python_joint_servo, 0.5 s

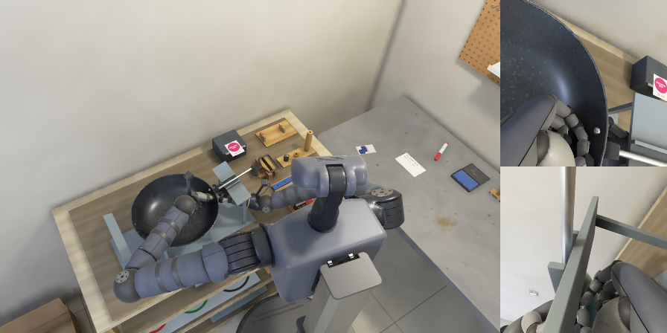R joints 51 10 -102 73 71 38 93, 470 203 163, -21 92 34, 96 27 -12, 0, tips 17 35 106, 19 54 108, 7 44 68, -10 41 61, -22 40 55. L joints 20 71 -38 126 54 -48 117, 466 210 166, 17 -82 -54, -67 -50 55, 0, tips 17 -40 106, 19 -51 107, 6 -44 64, -10 -43 57, -22 -41 52. Torso joints 729. Base. Camera -417 386 1478, 58 -22 -78, -33 -94 2
right.servo_j([0.892, 0.167, -1.776, 1.270, 1.243, 0.668, 1.630])
right.gripper.move(0.000)
right.move_thumb(0.017, 0.035, 0.106)
right.move_index(0.019, 0.054, 0.108)
right.move_middle(0.007, 0.044, 0.068)
right.move_ring(-0.010, 0.041, 0.061)
right.move_little(-0.022, 0.040, 0.055)
left.servo_j([0.343, 1.235, -0.665, 2.204, 0.941, -0.843, 2.047])
left.gripper.move(0.000)
left.move_thumb(0.017, -0.040, 0.106)
left.move_index(0.019, -0.051, 0.107)
left.move_middle(0.006, -0.044, 0.064)
left.move_ring(-0.010, -0.043, 0.057)
left.move_little(-0.022, -0.041, 0.052)
torso.move(0.729)
base.move(0.000, 0.000, 0.000)

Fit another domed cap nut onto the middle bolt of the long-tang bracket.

right.servo_j([0.890, 0.161, -1.774, 1.266, 1.243, 0.666, 1.629])
right.move_thumb(0.018, 0.038, 0.105)
right.move_index(0.019, 0.052, 0.106)
right.move_ring(-0.010, 0.040, 0.061)
right.move_little(-0.021, 0.040, 0.055)
left.servo_j([0.345, 1.230, -0.667, 2.203, 0.938, -0.847, 2.048])
left.move_thumb(0.018, -0.045, 0.103)
left.move_index(0.021, -0.045, 0.104)
left.move_middle(0.006, -0.045, 0.063)
left.move_ring(-0.010, -0.043, 0.056)
